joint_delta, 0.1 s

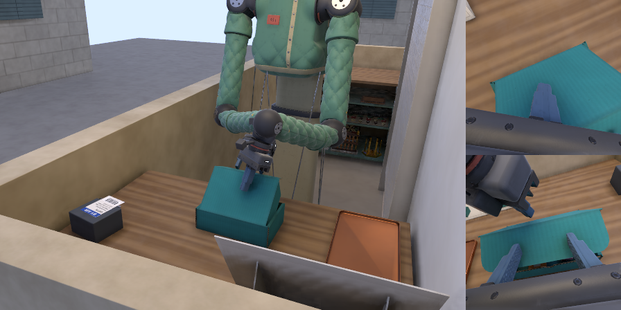R joints 19 0 -48 96 -26 -66 47, 767 181 179, 84 9 -53, 11 -99 0, 74. L joints 25 9 -9 90 20 -93 -19, 871 219 162, 31 -17 -93, -50 -87 0, 0. Torso joints 944. Base. Camera 1795 708 709, -80 -46 -39, -51 86 2

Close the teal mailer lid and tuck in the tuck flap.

R501500500499499500500501 L494500500505501500500500 B500500500
